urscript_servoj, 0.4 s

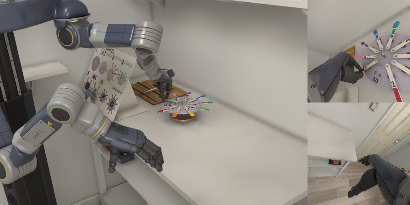R joints 2 42 -9 87 31 -92 -19, 568 -69 1009, 1 13 -99, 77 63 9, 96, tips 15 -12 123, 21 106 124, 4 106 125, -13 107 122, -28 104 102. L joints 11 88 125 110 144 29 113, 206 562 877, -10 1 -99, 0 -100 -1, 0, tips 15 -37 124, 16 -58 125, 6 -44 67, -9 -40 60, -20 -38 55. Torso joints 617. Base. Camera 1067 -600 1496, -57 71 -41, 80 60 -7
servoj([0.0362, 0.7387, -0.1644, 1.5176, 0.5450, -1.6031, -0.3379]) # right
rq_move(0) # right
set_thumb([0.015, -0.012, 0.123]) # right
set_index([0.021, 0.106, 0.124]) # right
set_middle([0.004, 0.106, 0.125]) # right
set_ring([-0.013, 0.107, 0.122]) # right
set_little([-0.028, 0.104, 0.102]) # right
servoj([0.1906, 1.5381, 2.1897, 1.9270, 2.5124, 0.5059, 1.9697]) # left
rq_move(255) # left
set_thumb([0.015, -0.037, 0.124]) # left
set_index([0.016, -0.058, 0.125]) # left
set_middle([0.006, -0.044, 0.067]) # left
set_ring([-0.009, -0.040, 0.060]) # left
set_little([-0.020, -0.038, 0.055]) # left
set_torso([0.617])
set_base([0.000, 0.000, 0.0000])

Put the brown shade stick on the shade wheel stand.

servoj([0.1834, 1.5280, 2.1981, 1.9125, 2.5083, 0.4753, 1.9756]) # left
set_thumb([0.016, -0.044, 0.122]) # left
set_index([0.017, -0.052, 0.123]) # left
set_ring([-0.010, -0.040, 0.060]) # left
set_little([-0.020, -0.038, 0.056]) # left
set_base([0.000, 0.000, 0.0001])
